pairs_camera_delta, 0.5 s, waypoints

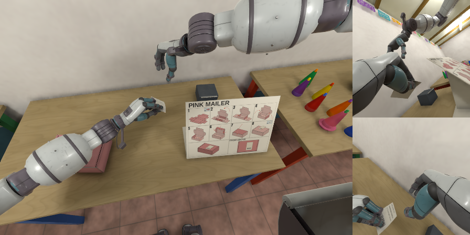R -50 -195 650, -21 55 80, -52 -76 39, 52, tips 21 22 153, 29 94 155, 6 94 154. L -83 -43 716, 74 -10 66, -34 79 51, 0, tips 21 -48 153, 25 -65 155, 8 -55 83. Base. Head -9 54. Camera 1532, 0 -58 -81

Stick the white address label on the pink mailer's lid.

R: position x=-97 y=+59 z=-10 rotation rx=+1.5 ry=-7.7 rz=-5.5 grip=+1 thumb thumb_x=+0 thumb_y=-1 thumb_z=+0 index index_x=+0 index_y=+0 index_z=+0 | L: position x=-106 y=+61 z=-45 rotation rx=-4.5 ry=+5.1 rz=-3.2 thumb thumb_x=+1 thumb_y=-4 thumb_z=-1 index index_x=+1 index_y=+3 index_z=-1 middle middle_x=+0 middle_y=+0 middle_z=+0 | base forward=+0 left=+0 turn_left=+0.0
